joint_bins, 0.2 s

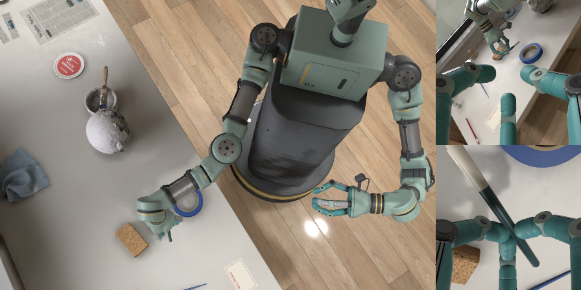R joints 79 2 82 42 74 110 44, 632 -396 52, 3 12 -99, 54 83 12, 4, tips 0 -8 132, 14 8 132, -6 2 132. L joints 43 30 -20 113 -105 84 -149, 479 42 294, 11 -97 -23, -99 -9 -9, 30, tips 0 23 146, 20 -12 145, -20 -11 145. Torso joints 306. Camera 830 -220 1493, -35 -5 -94, -24 97 4

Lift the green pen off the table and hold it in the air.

129 125 132 138 127 141 141 0 128 128 128 128 128 128 128 128 128 129 122 119 126 116 120 128 19 128 119 124 116 135 123 140 135 123 128
